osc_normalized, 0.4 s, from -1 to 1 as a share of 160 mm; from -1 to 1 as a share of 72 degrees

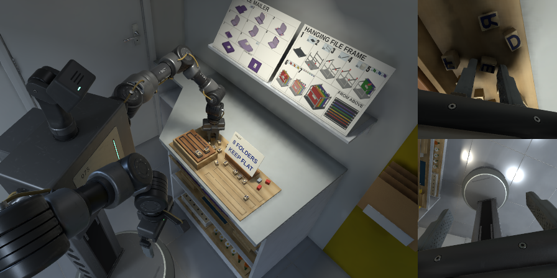R 371 -110 434, 0 0 -100, 0 -100 0, 110. L 288 645 36, 0 0 -100, 91 41 0, 31. Camera 597 -426 1223, -20 65 -73, 94 33 3

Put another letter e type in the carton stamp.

[0.000, 0.000, 0.000, 0.000, 0.000, 0.000, -1.00, 0.001, 0.001, -0.028, 0.000, 0.000, 0.000, 0.69]
